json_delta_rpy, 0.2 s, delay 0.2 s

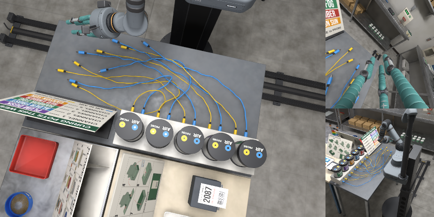R 351 -469 250, -7 -86 -50, -4 -50 87, 29. Base. Camera 769 -69 1058, -20 -1 -98, -19 98 3

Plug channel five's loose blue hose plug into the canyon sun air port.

{"arm": {"position": {"x": 7.4, "y": 0.5, "z": -9.0}, "grip": 0.21}}
